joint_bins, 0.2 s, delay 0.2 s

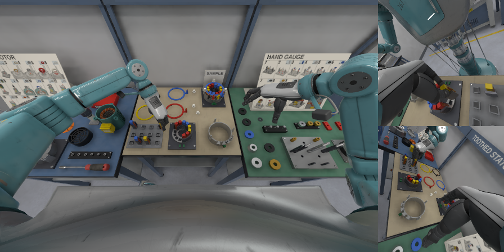R joints 21 45 -1 130 68 -94 -5, 388 -254 252, 0 0 -100, 71 71 0, 96, tips 15 -12 123, 21 106 124, 4 106 125. L joints 65 31 -72 84 103 -89 -88, 404 119 142, 0 0 -100, 73 68 0, 2, tips 15 -34 124, 16 -58 125, 6 -44 66. Torso joints 391. Base. Camera 110 0 612, 51 0 -86, 0 -100 0

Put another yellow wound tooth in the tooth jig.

128 128 128 128 128 128 128 255 128 128 128 128 128 128 128 128 128 117 128 129 128 113 156 155 0 128 128 128 128 128 128 128 127 127 128 128 128 128
